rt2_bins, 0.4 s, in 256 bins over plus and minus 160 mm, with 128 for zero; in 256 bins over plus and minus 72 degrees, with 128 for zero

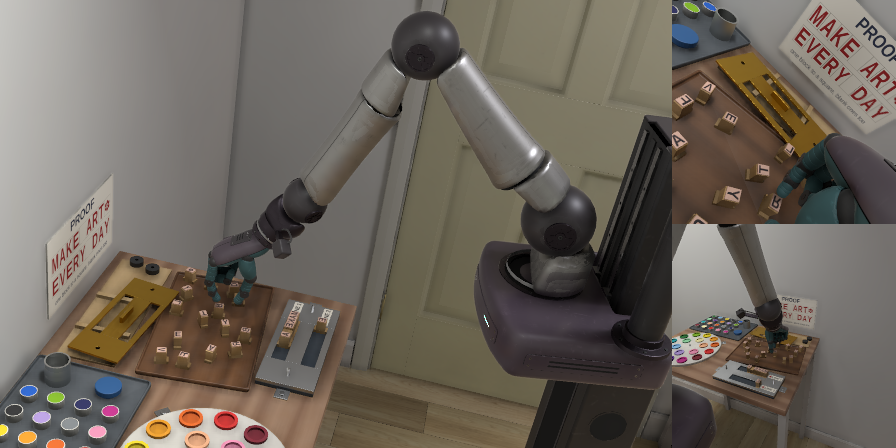R 567 -101 56, 0 0 -100, 100 -5 0, 12, tips 15 28 124, 15 66 126, 7 44 72, -10 40 66, -22 39 59. Base. Camera 533 1216 1005, -9 -86 -51, -99 2 14

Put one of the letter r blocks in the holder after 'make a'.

0 131 126 125 129 128 129 223 128 128 128 128 128 128 127 127 129 128 128 128 128 128 128 128 128 128
